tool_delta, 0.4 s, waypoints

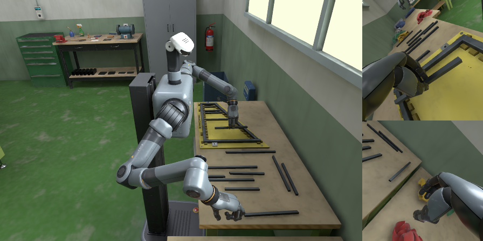R 138 733 560, 5 100 1, 100 -5 6, 41, tips 17 18 124, 26 76 125, 6 76 125, -13 41 66. L 295 832 1322, 2 100 -7, 3 7 100, 6, tips 16 -36 123, 24 -58 124, 6 -58 124, -14 -42 57. Base. Camera 909, -2 51 86, 100 4 0

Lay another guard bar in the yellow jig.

R500500500500500500501t500500499i500501500r500500500 L545630497499501500494t506464481i499518492m500515491r500501500 B500500500
